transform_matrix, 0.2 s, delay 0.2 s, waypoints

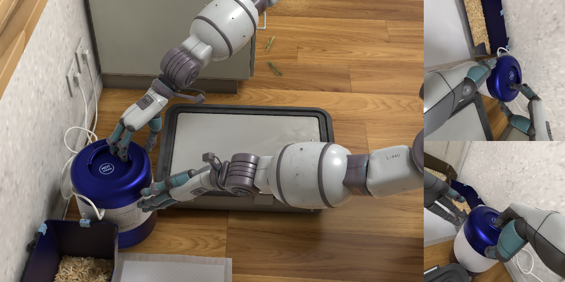R 835 -595 249, 28 -1 -96, 96 -5 28, 54, tips 25 22 153, 29 95 155, 6 97 154. L 811 -496 268, -12 -99 -11, -71 0 70, 35, tips 72 -128 91, 37 -177 120, 6 -190 126. Camera 1369 351 1396, -45 -53 -72, -76 65 -1
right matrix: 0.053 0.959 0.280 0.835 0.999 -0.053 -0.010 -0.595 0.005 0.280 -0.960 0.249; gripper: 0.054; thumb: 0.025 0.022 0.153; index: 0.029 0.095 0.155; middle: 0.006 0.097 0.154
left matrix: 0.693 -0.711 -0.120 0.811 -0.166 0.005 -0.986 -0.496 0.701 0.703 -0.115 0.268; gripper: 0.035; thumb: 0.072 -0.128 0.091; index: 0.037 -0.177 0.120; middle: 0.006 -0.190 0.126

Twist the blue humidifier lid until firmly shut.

right matrix: 0.116 0.963 0.244 0.833 0.993 -0.120 0.000 -0.589 0.030 0.243 -0.970 0.228; gripper: 0.039; thumb: 0.025 0.064 0.141; index: 0.029 0.062 0.146; middle: 0.006 0.080 0.151
left matrix: 0.694 -0.706 -0.138 0.811 -0.167 0.029 -0.986 -0.506 0.700 0.707 -0.098 0.268; gripper: 0.033; index: 0.038 -0.176 0.120; middle: 0.006 -0.189 0.127
